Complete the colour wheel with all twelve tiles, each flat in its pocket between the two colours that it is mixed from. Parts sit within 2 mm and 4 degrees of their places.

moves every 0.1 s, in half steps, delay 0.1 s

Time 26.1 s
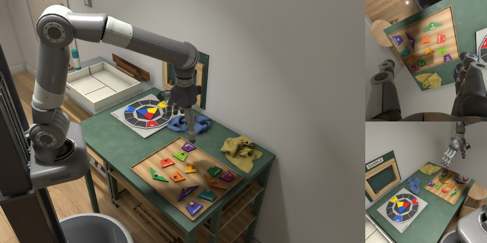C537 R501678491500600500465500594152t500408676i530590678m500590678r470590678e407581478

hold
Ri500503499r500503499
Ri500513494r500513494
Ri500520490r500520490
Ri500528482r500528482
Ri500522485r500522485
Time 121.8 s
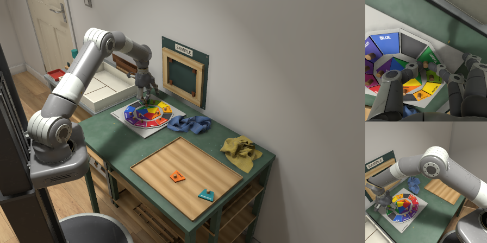C537 R447740629501600499539500592012t500480675i530595676m500516677r470596676e416623549

Rt500496500m500504500
Rt500495500i500513493m500506500r500514492
Ri500520489r500519489
Rm500504501r500520488
R501488498t500499501i500517489r500516489
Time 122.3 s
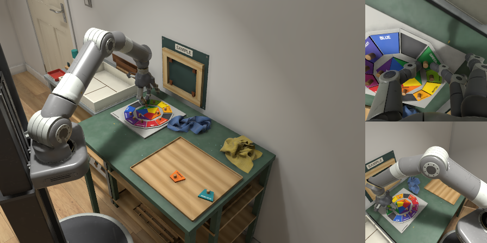C537 R447741629501600499539500592022t500476675i530609668m500521677r470610668e416623549

R502474496i500511492r500511492
R506460483500498500500i500509493
R511456461r500503497
R524466427500496500500i500503497r500503497
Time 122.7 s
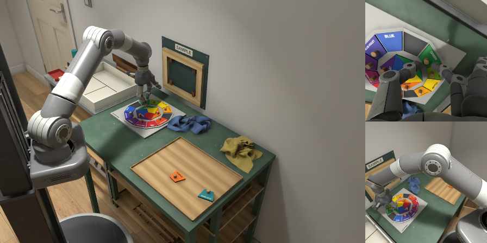C537 R448736628501600499539500592024t500475676i530622660m500523678r470622659e415620547

R534482401500494500500
R539494386499494502500r500504496
R539498381499494502500i500503497
R539500379499494502500
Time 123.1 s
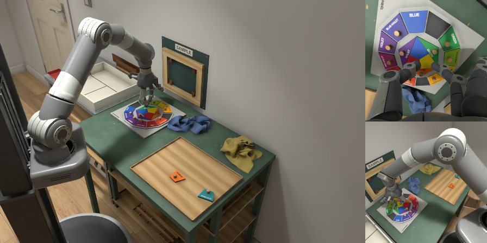C537 R455731604501600500534500594024t500475676i530622660m500523678r470622660e418604530

R539500381500494500500r500505496
R540500382500492500500
R541500380499492502500r500503497
R539500379499492502500i500504496
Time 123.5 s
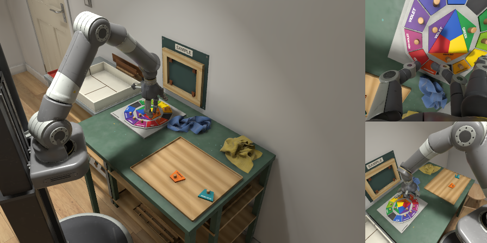C537 R463731581501600501530499595024t500475676i530622660m500523678r470624657e420597518

R539500381498492499500
R539498381498492499500
R540498382500492500500
R541500380499494502500
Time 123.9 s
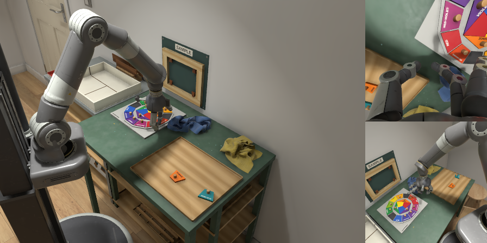C537 R472731552501600501523499597024t500475676i530622660m500523678r470625657e421591501

R541500380499494502500
R539500381500492500500
R539500381500492500500
R539500381498494499500
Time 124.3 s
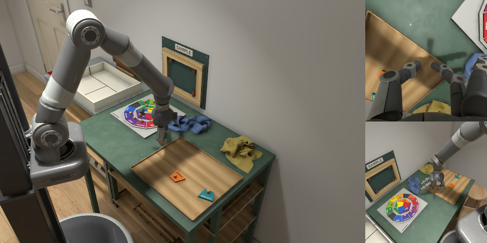C537 R480731525501600502517498599024t500475676i530622660m500523678r470625656e422589489

R541500380498494499500
R540502382500494500500
R539504386499494502500
R531512408
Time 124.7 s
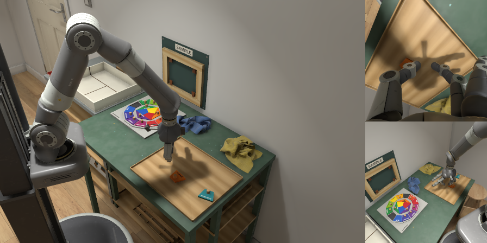C537 R489731499500600503512497599024t500475676i530622660m500523678r470625656e425589479

R522520437498498499500
R510522467
R503520488
R499514497500500500500
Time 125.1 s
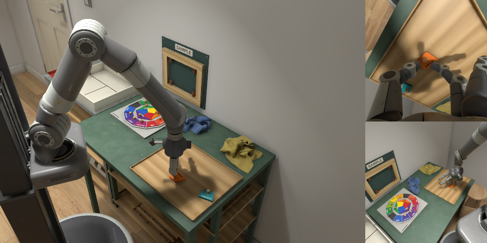C537 R493734487500600502510498599024t500475676i530622660m500523678r470625656e429591476

R500508500
hold
hold
hold
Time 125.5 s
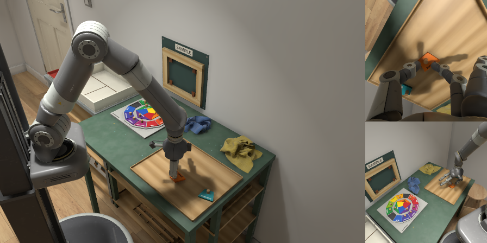C537 R493737487500600502510498599024t500475676i530622660m500523678r470625656e430592476

R500512500t500503499i500503498m500496499r500499501
R502522501t500506498i500500499m500492497r500495504
R502522501t500502499i500502498m500497499r500500501
R500518500t500505499i500498502m500494498r500497503
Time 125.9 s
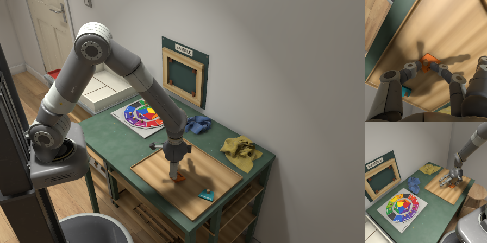C537 R493740487500600502510498599017t500478675i530622659m500518677r470623659e432593476

R498512499t500499501i500503498m500503502r500503498
R500508500t500502500i500499501m500497500r500499501
R500506500t500501501i500502498m500500502r500501498
Rt500504501i500501499m500497501
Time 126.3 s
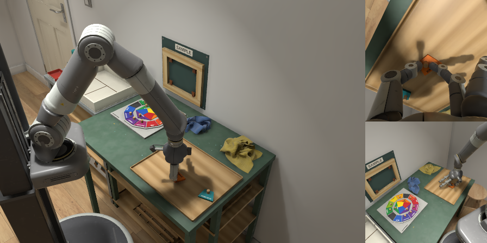C537 R493742487500600502510498599014t500479675i530622659m500516677r470621660e434594476

hold
Rt500503499i500502498m500494498r500504497
Rt500507497i500498502m500487495r500501499
Rt500509496i500493505m500485493r500496503
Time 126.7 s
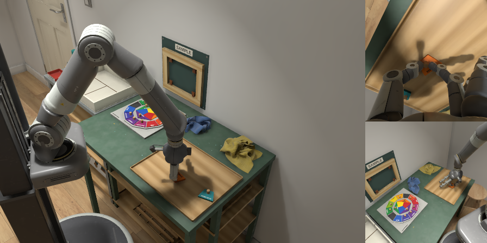C537 R493742486500600502510498599010t500481676i530622659m500515678r470621660e434594476

Ri500491507m500487494r500492506
Rt500509496i500491506m500486494r500492506
Rt500511496i500496503m500484493r500492506
R500492500i500499501r500492505
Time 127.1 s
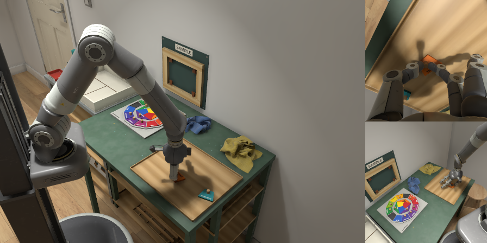C537 R493742487500600502510498599008t500482675i530607671m500514677r470613667e434594476

R499480502r500492505
R497462507500504500500r500492505
R492448518500508500500r500492505
R479444546500512500500
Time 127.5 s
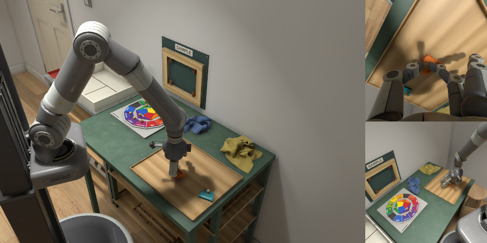C537 R493736488500600502512498599008t500483675i530609670m500514677r470604672e431592476

R467450577500518500500
R458468602500524500500
R452484615500526500500
R454494620499528502500
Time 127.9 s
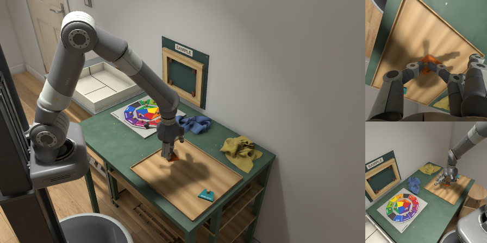C537 R484727509501600502530498595008t500483675i530609670m500514677r470599675e419586484

R460498622499530502500
R465500625500532500500
R469500626500532500500
R477500628502532501500e502516564
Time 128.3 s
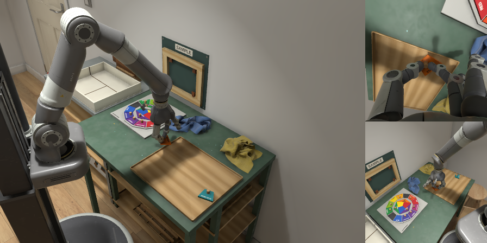C537 R477727533501600501549499587008t500483675i530609670m500514677r470599675e418587493

R483500629503534499500
R490500627501532498500
R497500628500530500500
R503500629502530501500
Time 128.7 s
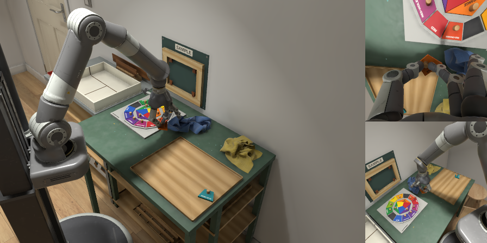C537 R474727562502600500569499572008t500483675i530609670m500514677r470599675e419592508

R507502629503528499500
R510506628503526499500
R511514621501522498500
R509530586501516498500
